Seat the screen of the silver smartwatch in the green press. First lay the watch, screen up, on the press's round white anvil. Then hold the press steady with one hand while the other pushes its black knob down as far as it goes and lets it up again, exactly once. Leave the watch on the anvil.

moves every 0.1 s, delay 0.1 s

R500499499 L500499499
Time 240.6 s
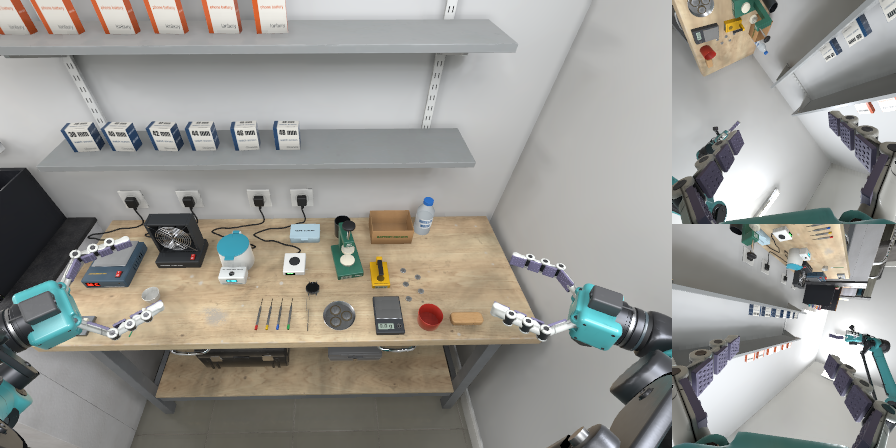C546 R571622332418512555444496417116e554555251 L419616333577509564444460573116e444555248

R500501499 L500501499
R500506499e500508500 L500506499e500508500
R500514499e500516500 L500514498e500516500
R500523499e501524501 L500523498e499524500
R500531498e504528503 L500531498e496528502
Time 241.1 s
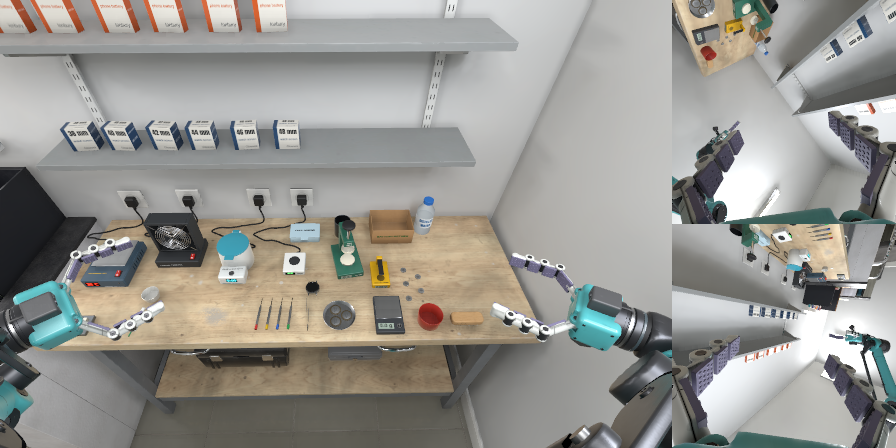C546 R571622332418512555444496417116e555556251 L419616333577509564444460573116e444556248

R500533498e505529503 L500533499e495529503
R500531498e504529502 L500531499e496529502
R500528499e501529501 L500528499e499529501
R500526499e499529500 L500526499e501529500
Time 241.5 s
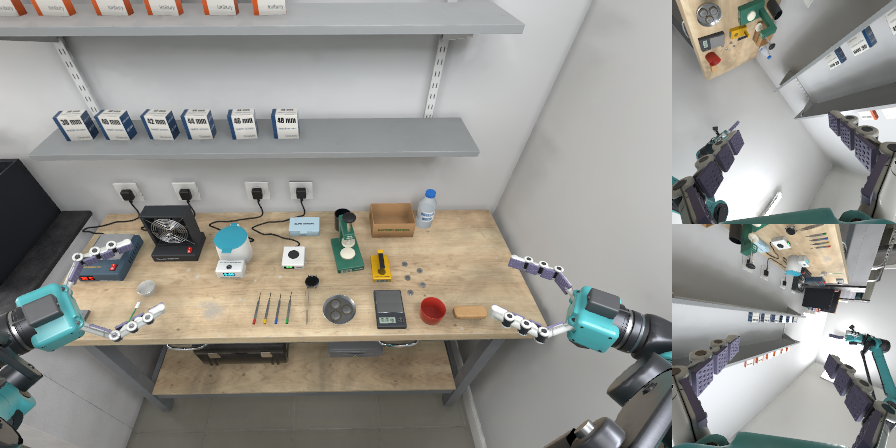C546 R571624332418512555444496417116e556557252 L419618333577509564444460573116e442556249

R500527499e500529500 L500527498e501529500
R500527499e500529500 L500527499e500529500
R500527499e500529500 L500527499e500529500
R500527499e500529500 L500527499e500529500
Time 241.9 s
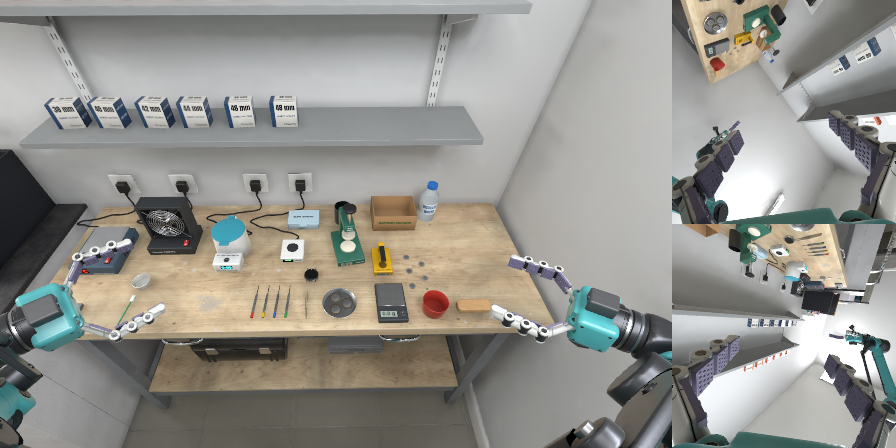C546 R571623332418512555444496417116e556557252 L419617333577509564444460573116e442556249

R500524498e497528498 L500524499e503529499
R500517498e495524497 L500517498e505525497
hold
hold
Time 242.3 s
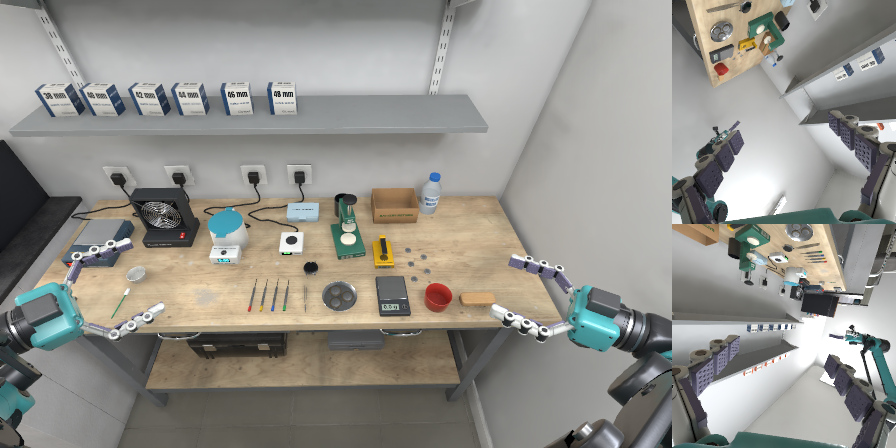C546 R571622332418512555444496417116e554556251 L419616333577509563444460573116e444556248

R500500499
hold
hold
hold
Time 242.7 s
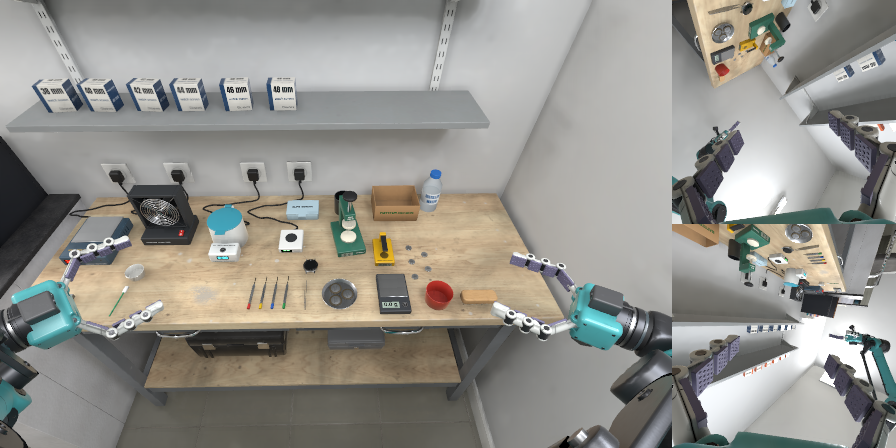C546 R571622332418512555444496417116e554555251 L419615333577509564444460573116e444555248

hold
R496500504501499497460 L504504503502501504460
R492501511501497494460 L509509508503503508460
R485503521502495489460 L516518515506506516460
R480504531503493485460 L523526522508508522460
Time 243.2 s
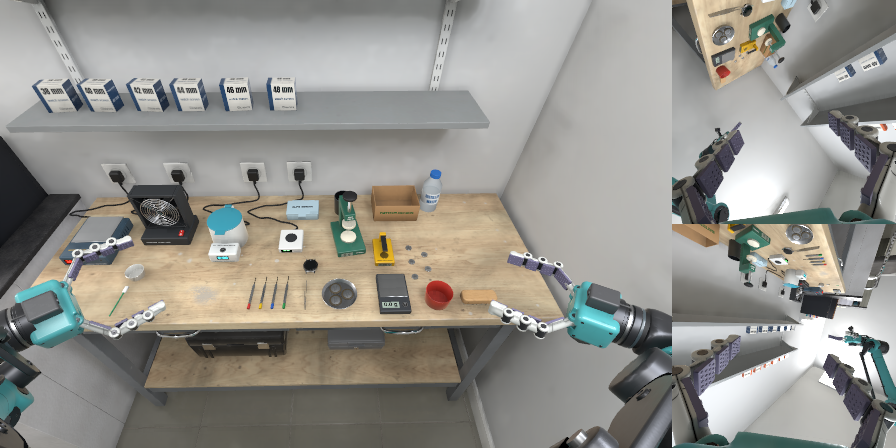C546 R569622334417515554445499416098e554555251 L421617334577511562447456573105e444555249

R473505540504491481460 L529534528510511529476
R468506548505490477460 L534540533512512534500
R465508553505489474460 L537544536513514538500
R463508555505488473460 L538546537514514539500
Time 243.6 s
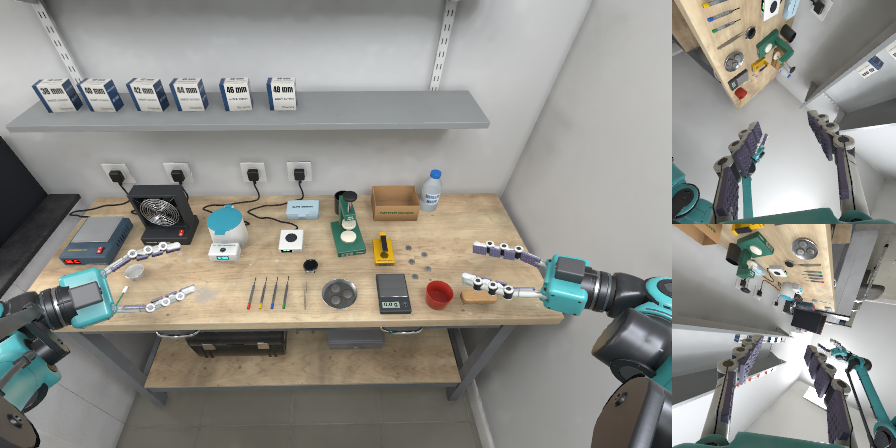C546 R561624347417530547455512412040e551555252 L430628343578528556472436571070e444555251

R463508556505488473468 L538546538514514540500
R463508557506488473500 L539546538515514540500
R463508557506488472500 L539546538515514540500
R463507557506488472500 L538545538515514540500
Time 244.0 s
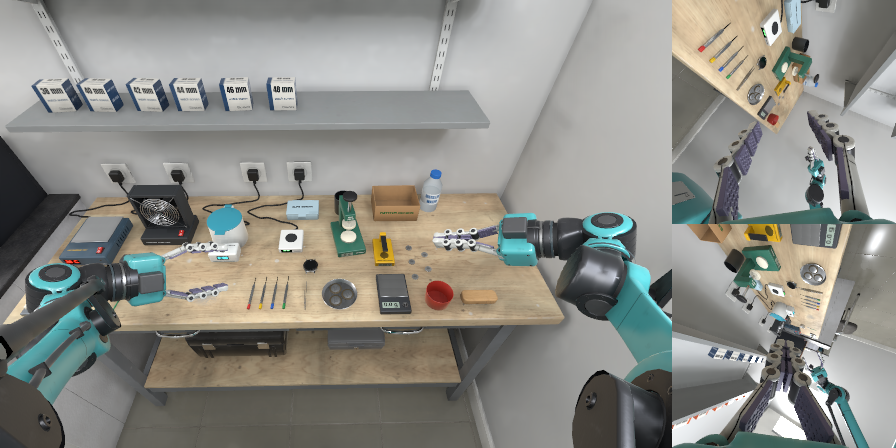C546 R550627364423551538473527408000e550556257 L442643355570551550513422562070e447555253

R463507557506488472500 L538545539515514540500
R463507557506488472500 L537544539515514540500
R463507558506488472500 L538544539515514540500
R463507558506487472500 L538544539515514540500
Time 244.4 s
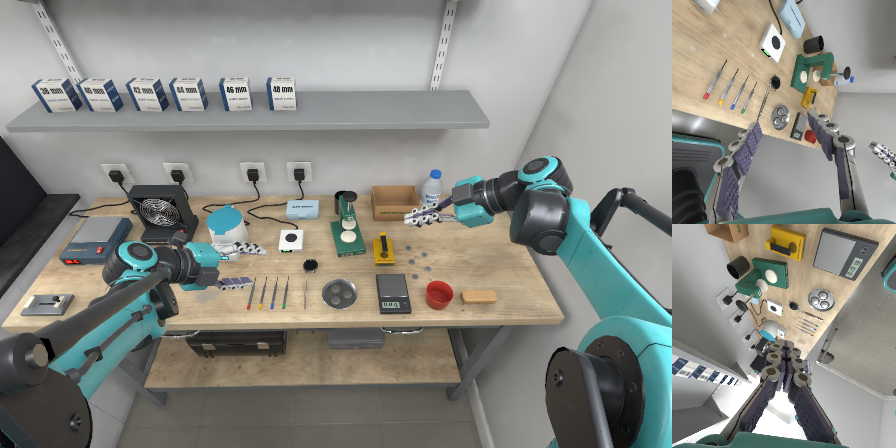C546 R538630382436570531496537407000e549557266 L454658368552569550553428544070e449556258

R462507558506487473500 L538544540515514540500
R462507558506487473500 L538544540515514540500
R463507558507488473500 L538543540515514540500
R464506557507488473500 L538541539515514539500
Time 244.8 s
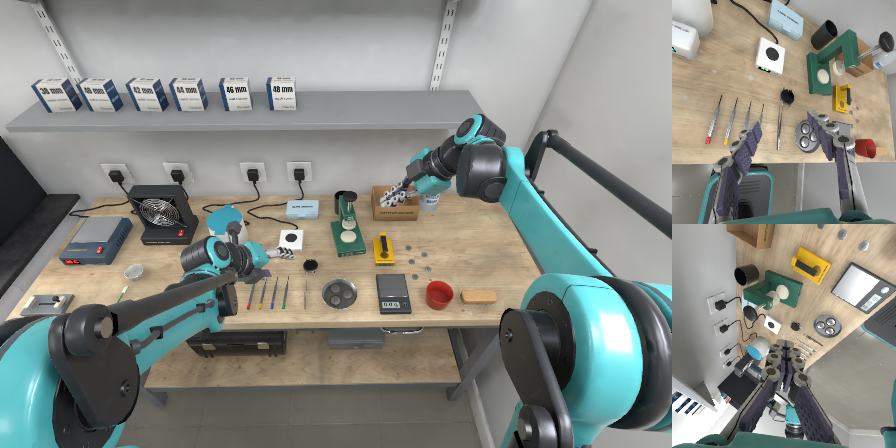C546 R527633400455585527521540410000e545562279 L465672380528578555585453524070e453559270

R467505552506489475500 L536538537514513536500
R470505546505490478500 L532533532512512532500
R476504536504492483500 L526526526510510526500
R482502527504494487500 L519519518507507519500
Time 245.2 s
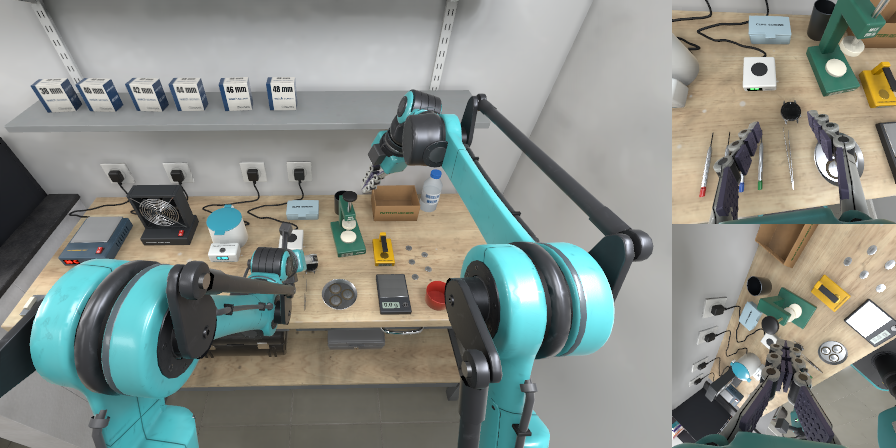C546 R517635416475593528541536416000e539570292 L476685391506576564599487506070e462566285

R490500515 L512511510504504512500
R495499507 L506505504502502506500
hold
hold
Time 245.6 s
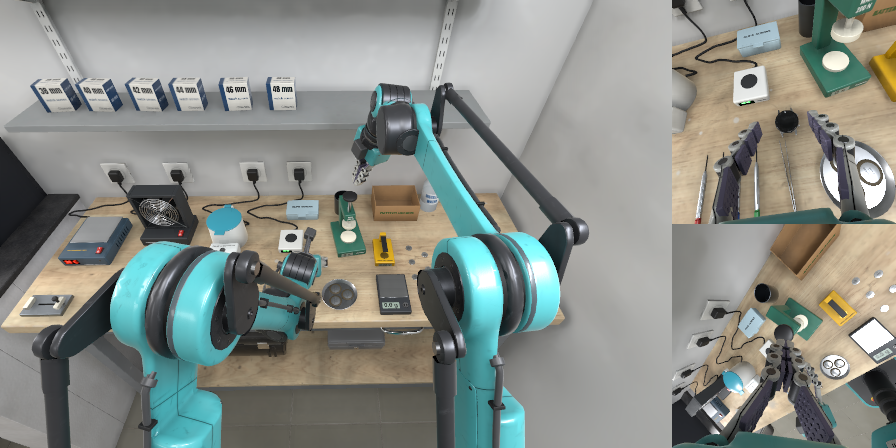C546 R513636422482594529548534419000e537572296 L480689395499573568600500501070e465569289

hold
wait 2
R500497498 L499497499
hold
hold
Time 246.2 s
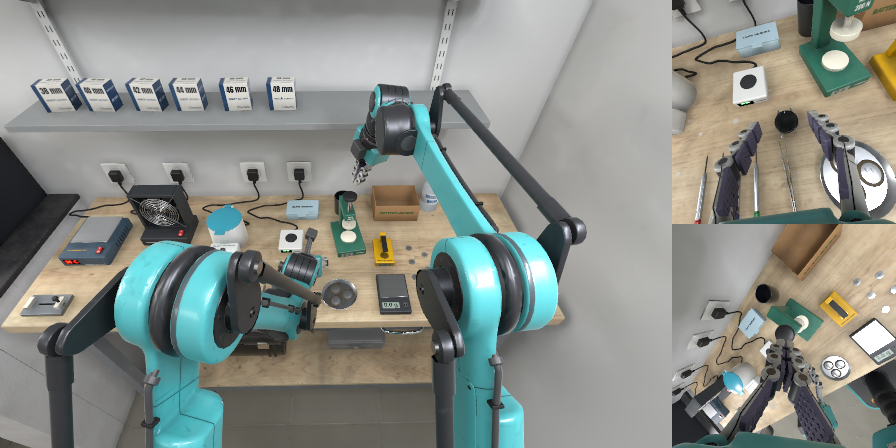C546 R513636422482594529548534419000e537572296 L480689395499573568600500501070e465569289

R500497498
L500498499
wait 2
L500504501
L500511505
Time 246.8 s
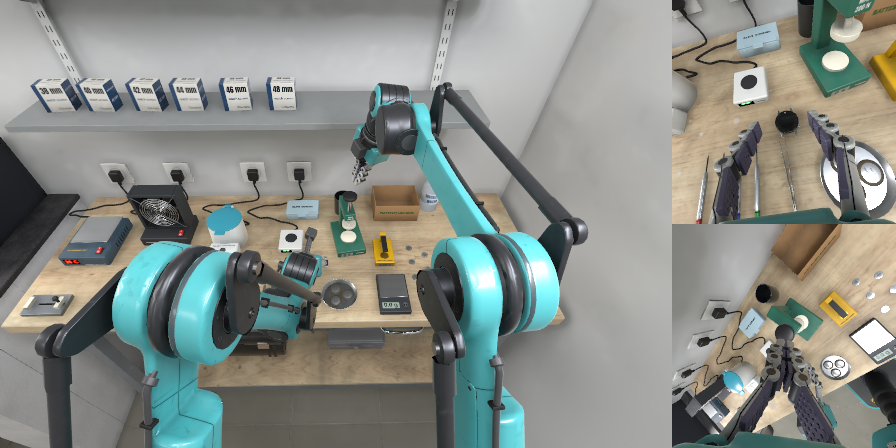C546 R513635422482594529548534419000e537572296 L480689395499573568600500501070e465569290

L501519509
L501523512
L501523511
L500519509
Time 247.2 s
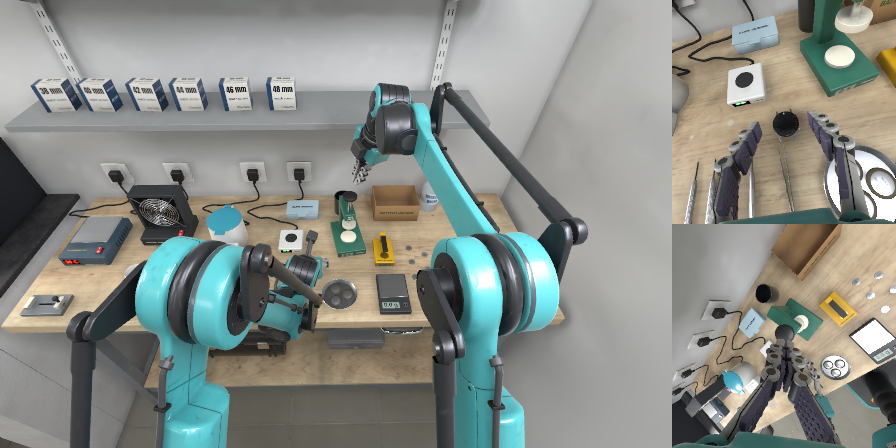C546 R513635422482594529548534419000e537572296 L480696399499573568600500501070e467574296

L500512505
hold
hold
L500499499500500500467
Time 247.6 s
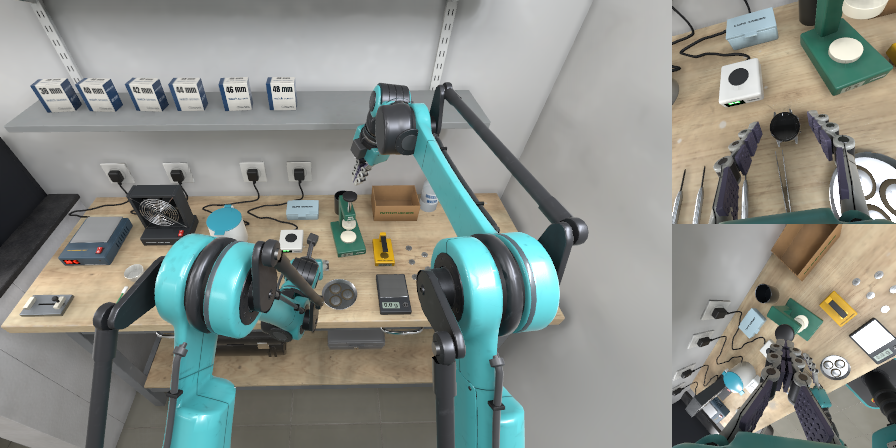C546 R513635422482594529548534419000e537572296 L480699400499573568600500501070e467577299

hold
hold
hold
L500497499
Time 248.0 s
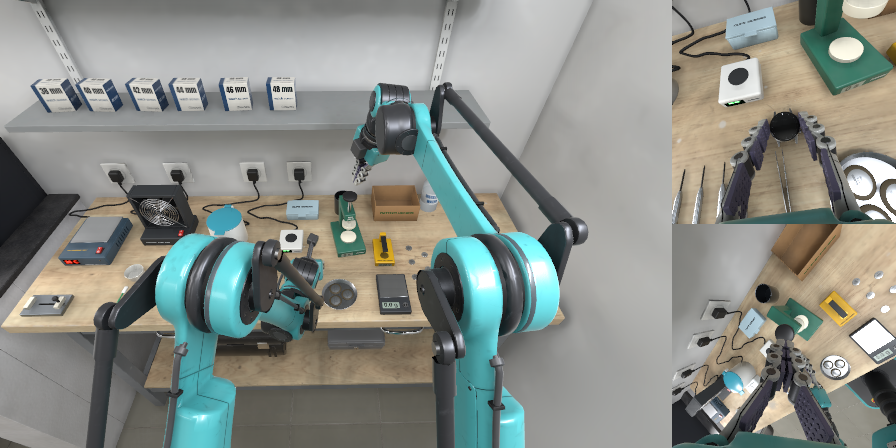C546 R513635422482594529548534419000e537572296 L480699400499573568600500501045e467577299

L500490500
L501482500
L507472502500499500490
L515466505501497500500
L529471511501495500500
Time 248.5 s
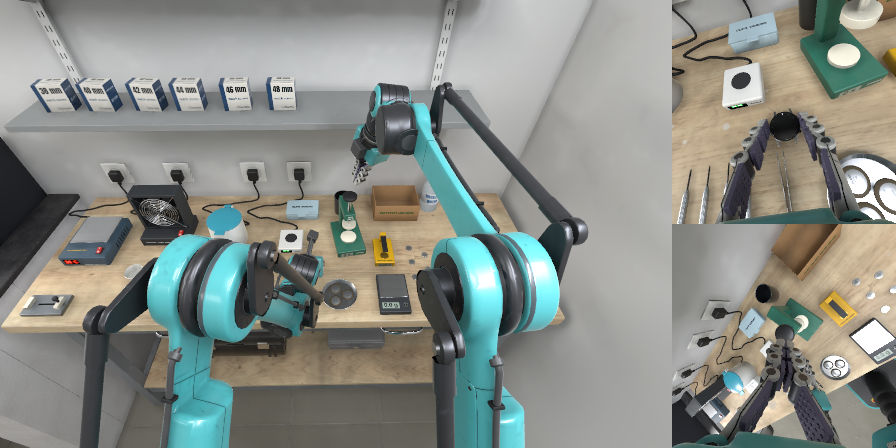C546 R513635422482594529548534419000e537572296 L481694401499574568600500502045e467573295

L540480517501494500500
L550490521501493500500
L554496523501492500500
L554498523501492500500
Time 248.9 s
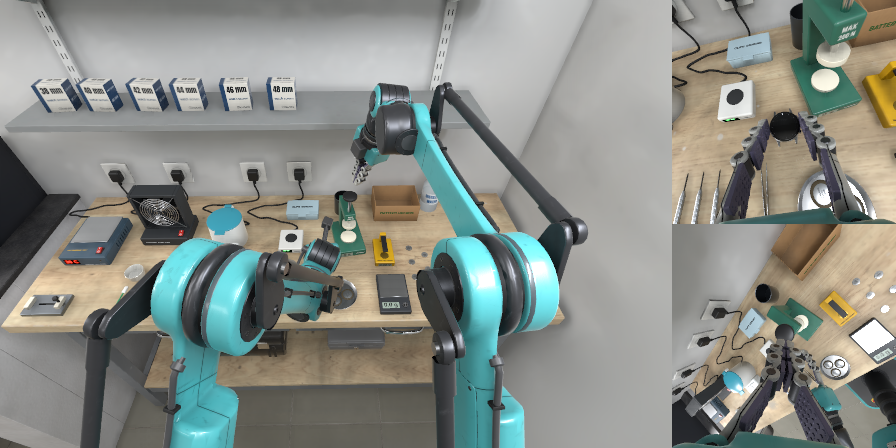C546 R513635422482594529548534419000e537572296 L493688406494573568600500508045e474575294

L551498521501492500500
L541498517501494500500
L530498512500495500500
L517498506
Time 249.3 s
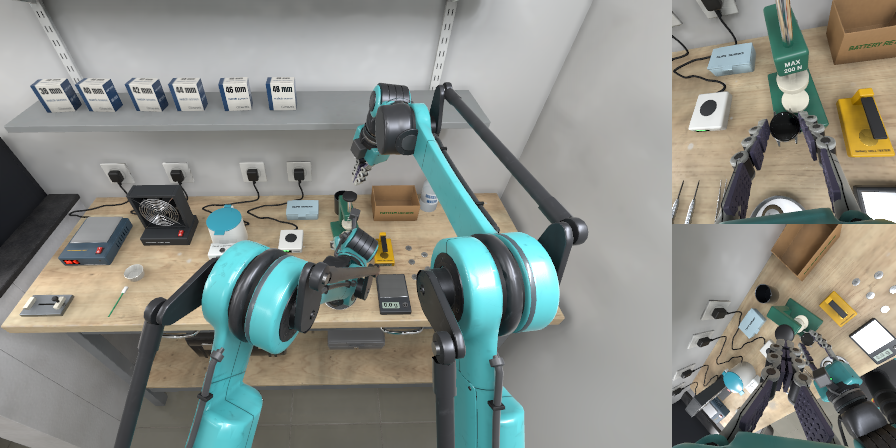C546 R513635422482594529548534419000e537572295 L508688413488573567599501517045e481580298

hold
hold
hold
L500499499
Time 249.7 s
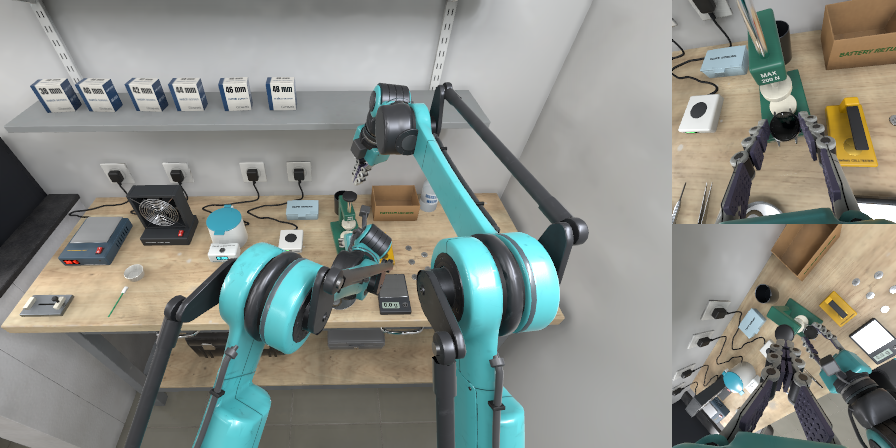C546 R513635421482594529548534419000e537572296 L511688414487573567598501518045e482581298

hold
L500499501
L498499507
L496499515
L494500523501500499500
L493501527
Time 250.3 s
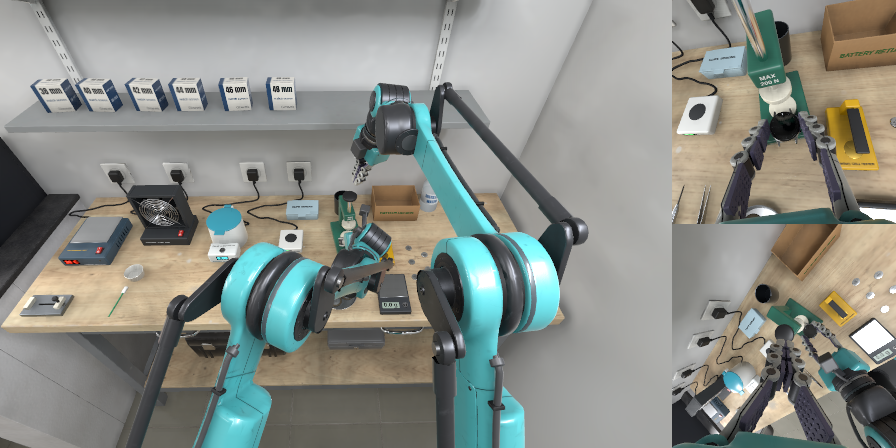C546 R513635422482594529548534419000e537572296 L511689417487573567598501518045e482583300

L494502524
L496502518
L497503511
L498505506500500500540
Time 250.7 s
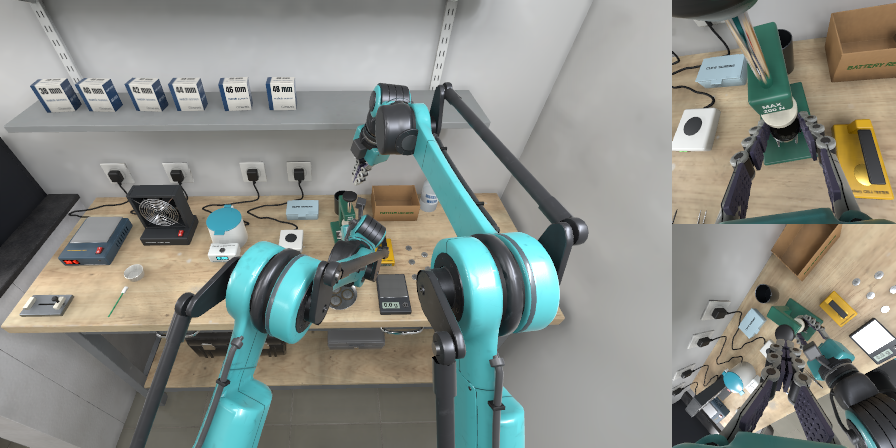C546 R513635421482594529548534419000e537572295 L509690424488573567598500518045e482587303

L499504503500500500540
L499502501500500500540
L500500500500500500540
L500499499500500500540
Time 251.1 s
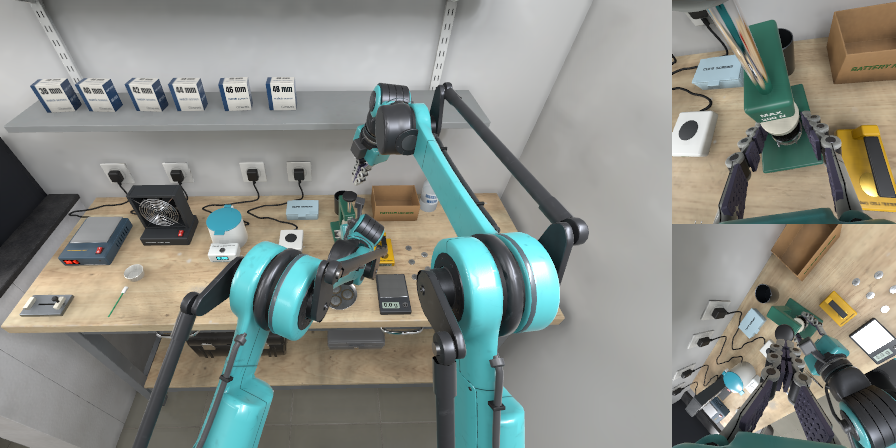C546 R513635421482594529548534419000e537572295 L509691425488573567598500518075e482588305

L500498499500500500519
hold
L499498499
hold
hold
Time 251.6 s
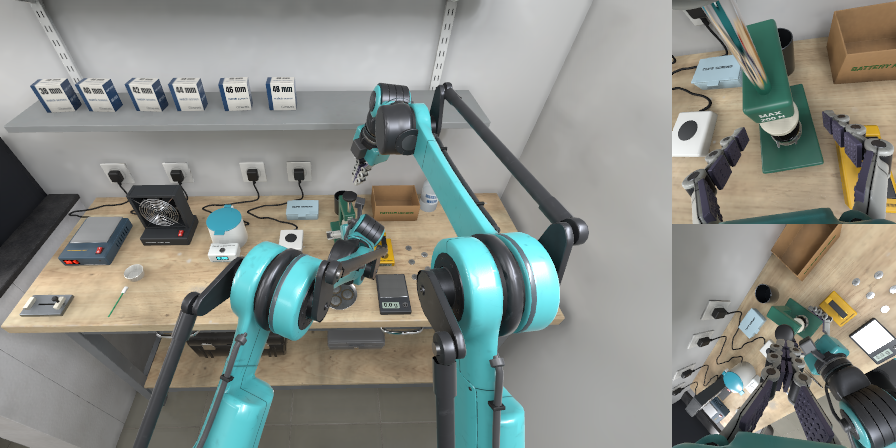C546 R513635421482594529548534419000e537572295 L509691425488573567598500518105e482588305

hold
R497505502 L500502499
R494512505500500499500 L500507499
R490521509 L500514498
R487527512 L499518498
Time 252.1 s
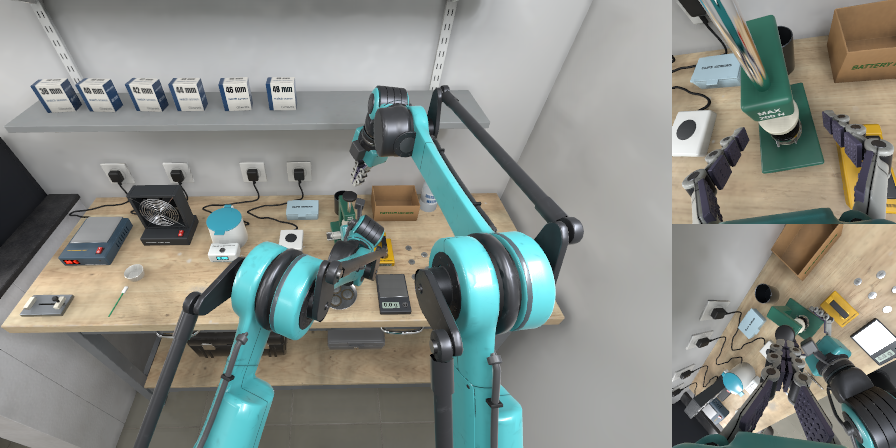C546 R512639423483594529548534419000e536574297 L509693425488573567598500518105e482589306

R487527512 L499518498
R488524510 L500515498
R492515506 L500509498
hold
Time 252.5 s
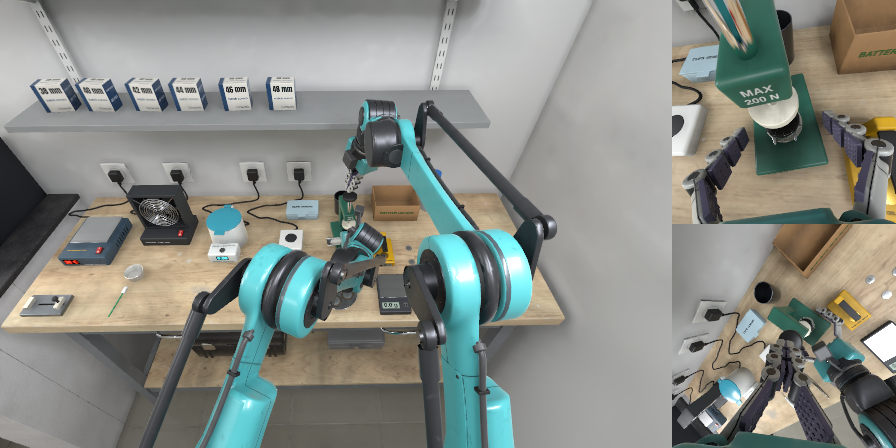C546 R508647426483594529548534419000e534577301 L509699425488573567598500518105e484592307

hold
L499499499500500500476
hold
hold
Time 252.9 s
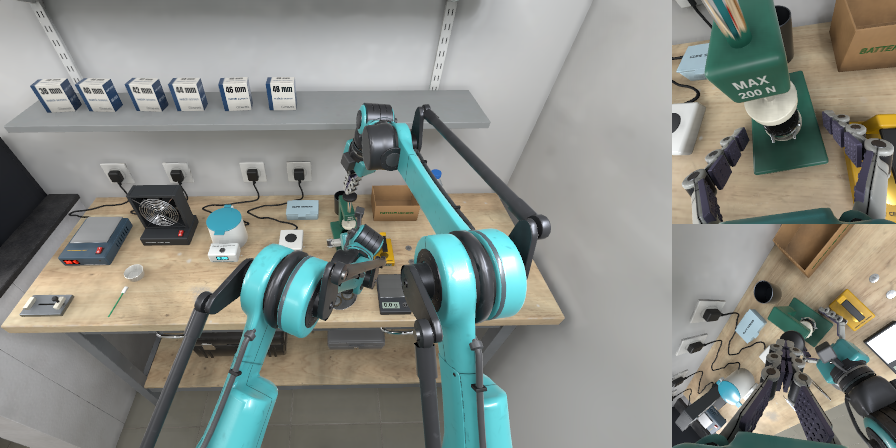C546 R508648427483594529548534419000e534578302 L509699425488573567598500518102e484592308

hold
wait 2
R499499499
R499505499
R499511499
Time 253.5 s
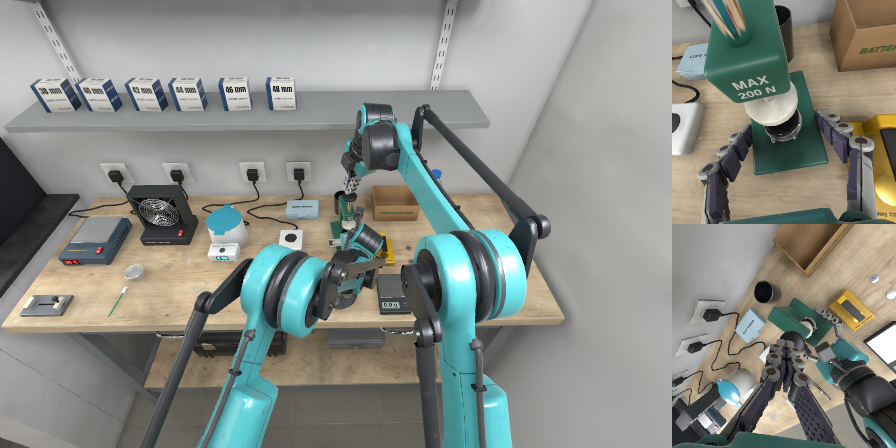C546 R508648427483594529548534419000e534578302 L509700425488573567598500518090e483592308

R499518499
R500522498
R500524498
R500523498
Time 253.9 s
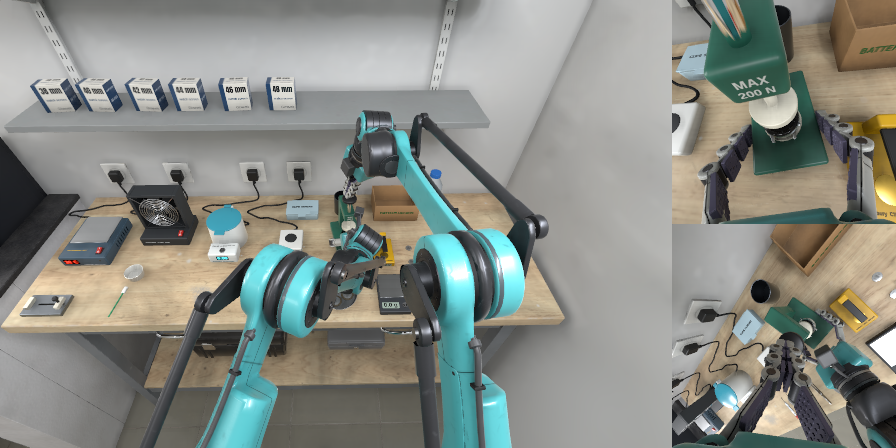C546 R508653427483594530548534419000e534578303 L509700425488573567598500518090e483592308

R499520499
R499517499
R499514499
R499513499
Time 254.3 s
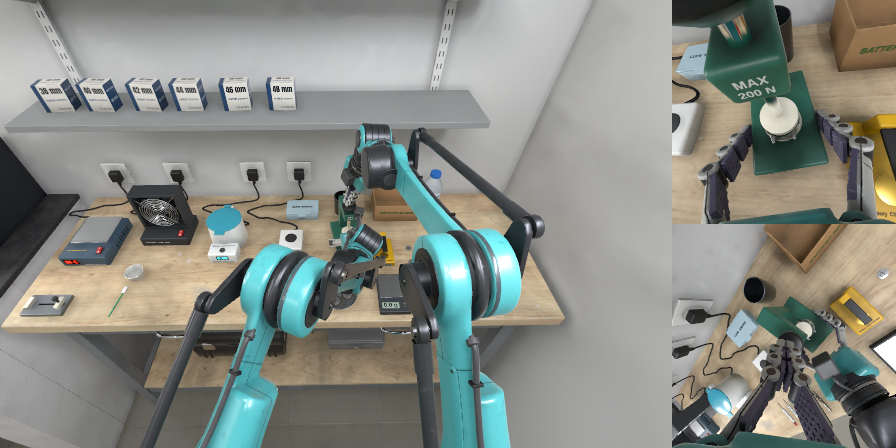C546 R508659427483594530548534419000e534579304 L509700425488573567598500518090e484593308

R499513499
R499514500
R499514500
hold
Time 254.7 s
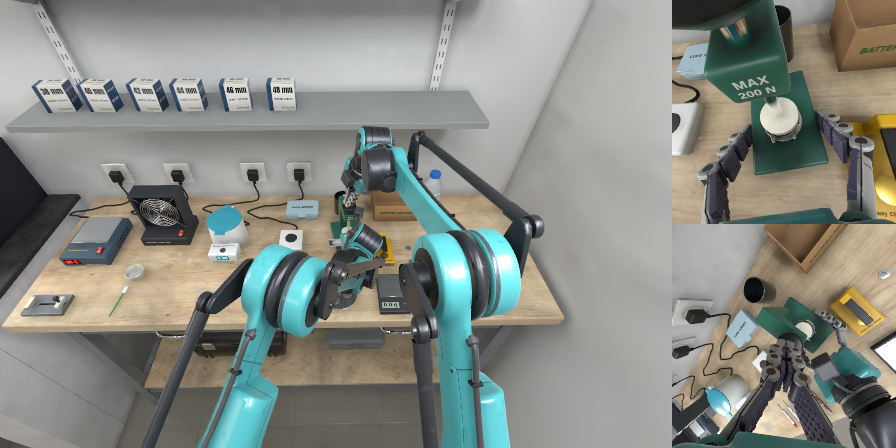C546 R508660428482594531548535420000e534579305 L509700426488573567598500518090e484593309

R499514500
hold
hold
R499505500
R499496500
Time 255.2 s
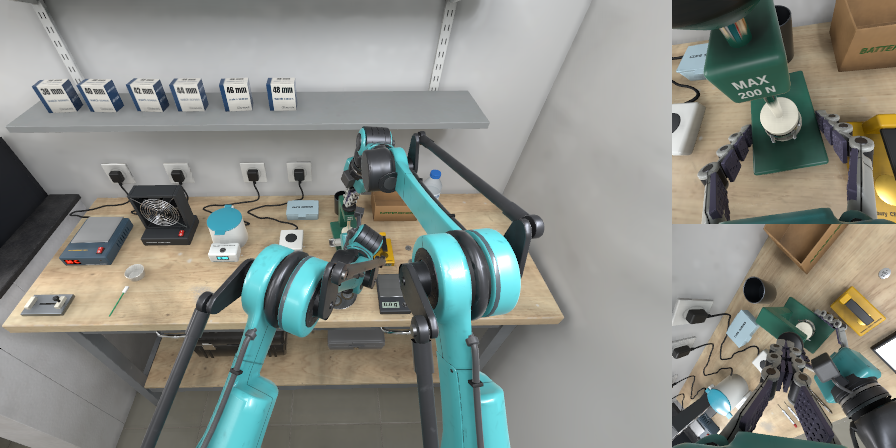C546 R508660428482594531548535420000e534579305 L509700426488573567598500518090e484593309

R499486500
R499476500
R499467499
R499463498
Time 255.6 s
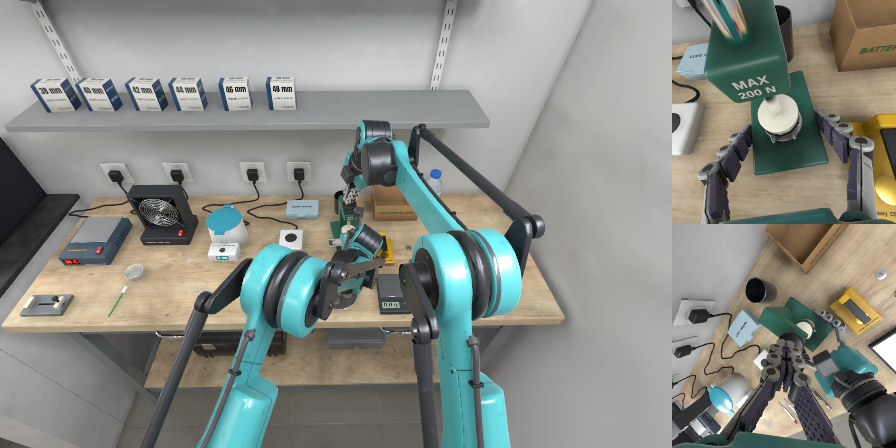C546 R508654427483594529548534419000e534579303 L509699425488573567598500518090e483592308

R500459497
R502456495
R506456488
R511459481500500500540 L500498499500500500516
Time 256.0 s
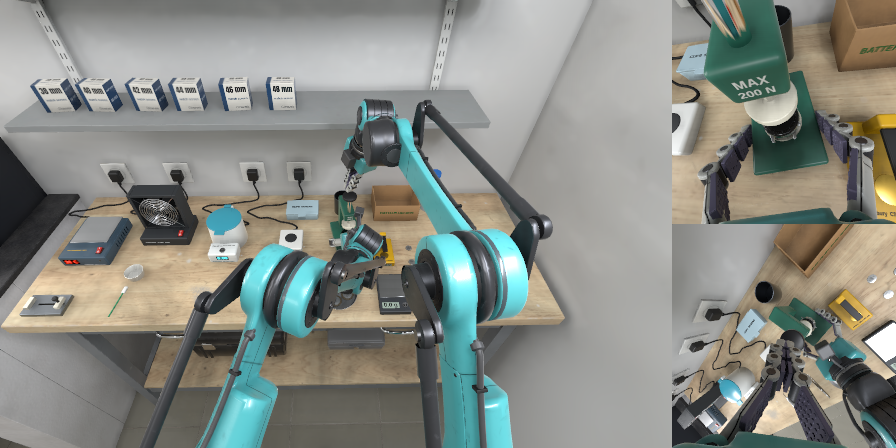C546 R509642426483594529548534419000e535576301 L509699425488573567598500518090e484592308

R516465473500500500540
R520470467500500500540
R522473464500500500540
R522475463500500500540 L500497498
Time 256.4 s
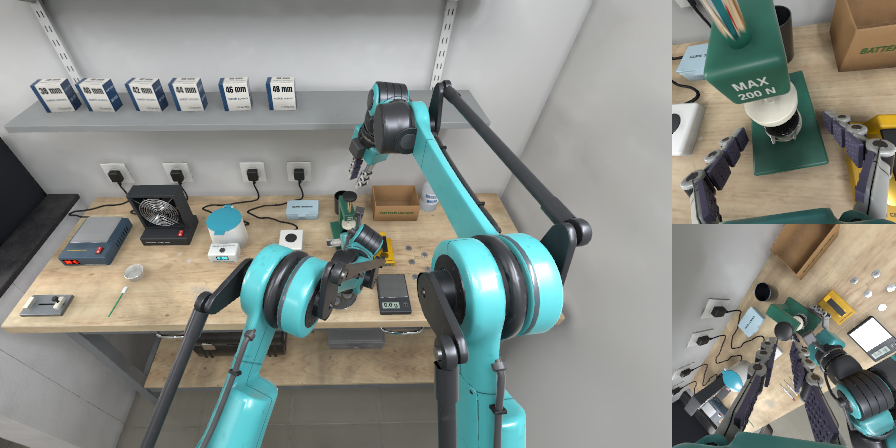C546 R514632417483594529548534419042e537569291 L509699425488573567598500518106e484592307

R520478466500500500538 L500492496
R516482471 L501486492
R511487481 L502479484
R506492489 L503474477
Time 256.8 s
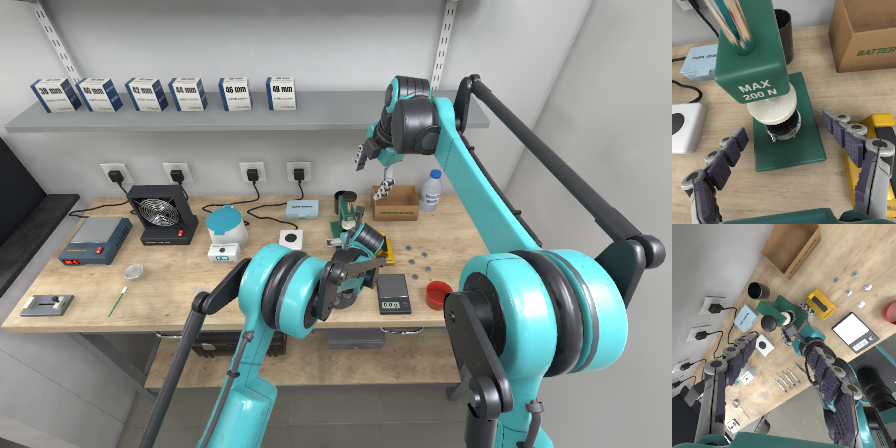C546 R520626408483594529548534419080e540563282 L510696423488573567598500518106e483590306

L505470468
L506469461
L508469456
L508470456
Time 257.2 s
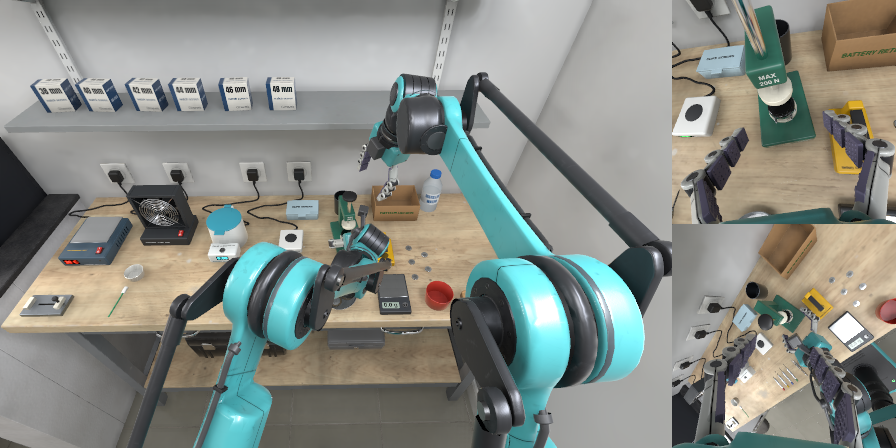C546 R521626407483594529548534419080e540563281 L512688413488573567598500518106e482580297

L506475462
L504481471
L502488482
hold
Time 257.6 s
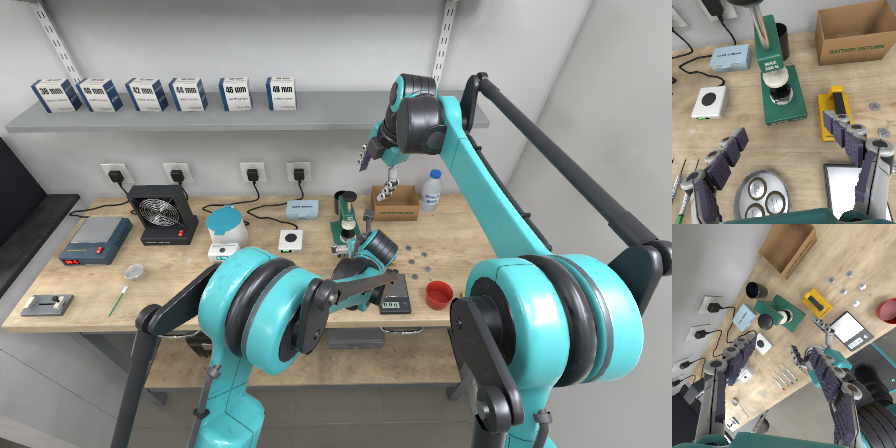C546 R521626407483594529548534419080e540563281 L513681403488573567598500518106e481574290

hold
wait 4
R498498498
hold
hold
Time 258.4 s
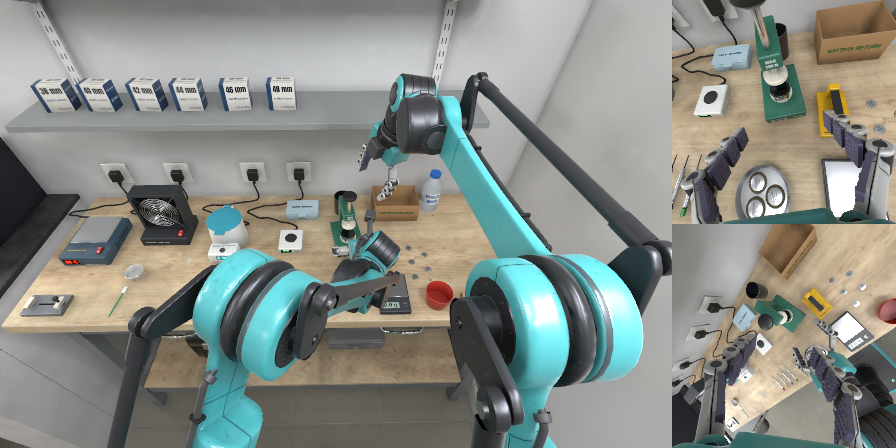C546 R521626407483594529548534419080e540563281 L513681402488573567598500518106e481573289

hold
hold
hold
hold
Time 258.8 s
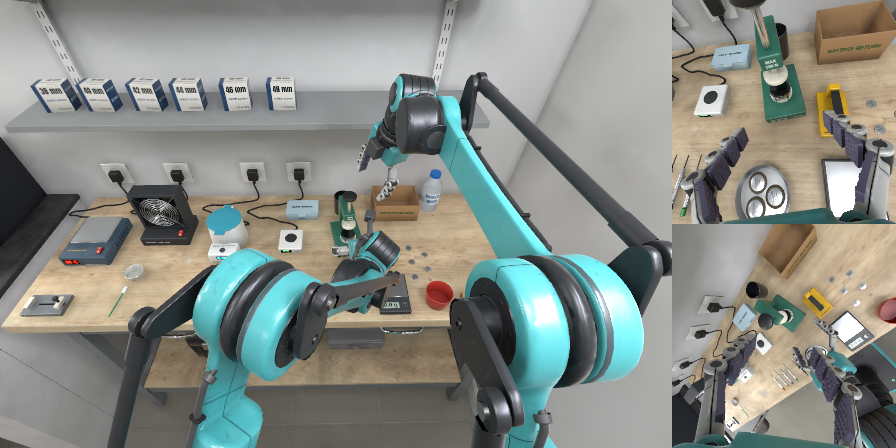C546 R521626407483594529548534419080e540563281 L513681402488573567598500518106e481573289

hold
hold
hold
hold
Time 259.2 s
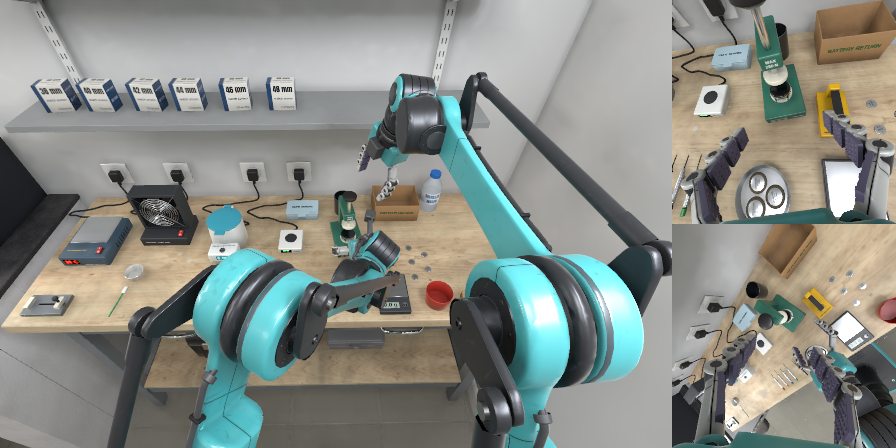C546 R521626407483594529548534419080e540563281 L513681402488573567598500518106e481573289

done
